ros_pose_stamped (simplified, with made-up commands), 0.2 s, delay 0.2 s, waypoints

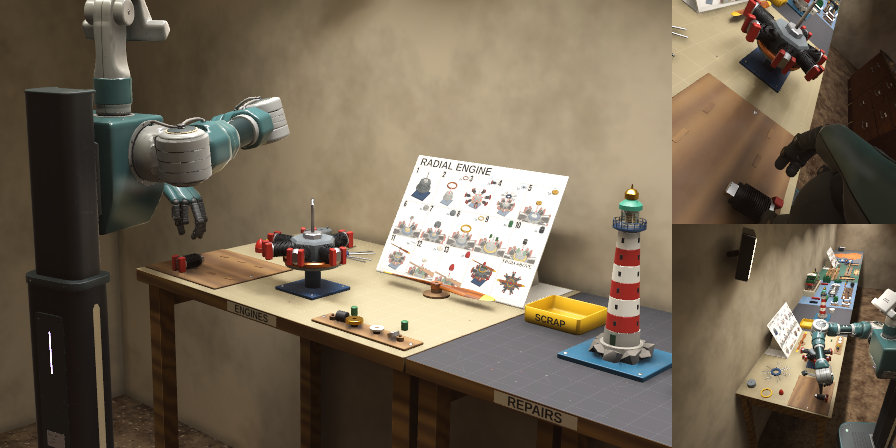R 381 79 898, 0 -1 -100, -27 -96 1, 43, tips 15 18 124, 24 76 126, 6 76 125, -10 41 66, -21 39 60. Base. Camera -1440 -1361 1433, 85 48 -22, 50 -87 0
pose: {position: {x: 0.3814, y: 0.0790, z: 0.8976}, orientation: {x: 0.991, y: -0.137, z: -0.001, w: 0.006}}
gripper: {position: 0.0430}
thumb: {thumb_x: 0.0150, thumb_y: 0.0176, thumb_z: 0.1243}
index: {index_x: 0.0235, index_y: 0.0756, index_z: 0.1255}
middle: {middle_x: 0.0063, middle_y: 0.0757, middle_z: 0.1249}
ring: {ring_x: -0.0098, ring_y: 0.0406, ring_z: 0.0665}
little: {little_x: -0.0209, little_y: 0.0394, little_z: 0.0600}
base: {forward: 0.0000, left: 0.0000, turn_left: 0.000}

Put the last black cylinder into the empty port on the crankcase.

pose: {position: {x: 0.3795, y: 0.0797, z: 0.8735}, orientation: {x: 0.990, y: -0.142, z: -0.001, w: 0.007}}
gripper: {position: 0.0435}
thumb: {thumb_x: 0.0152, thumb_y: 0.0174, thumb_z: 0.1244}
index: {index_x: 0.0236, index_y: 0.0753, index_z: 0.1255}
middle: {middle_x: 0.0063, middle_y: 0.0756, middle_z: 0.1249}
ring: {ring_x: -0.0098, ring_y: 0.0406, ring_z: 0.0666}
little: {little_x: -0.0215, little_y: 0.0395, little_z: 0.0602}
base: {forward: -0.0001, left: 0.0000, turn_left: 0.000}
